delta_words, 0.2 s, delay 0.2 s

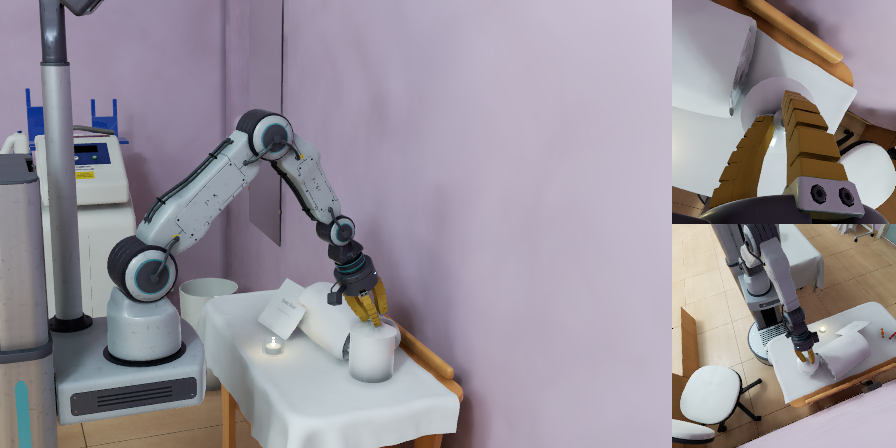R 107 681 1743, 39 89 24, 87 -26 -42, 20. Camera 1584, 1 26 97, 100 -3 0

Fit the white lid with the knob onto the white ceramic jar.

R left 4 down 9 near 4 tipaway 1 tipright 3 close 17
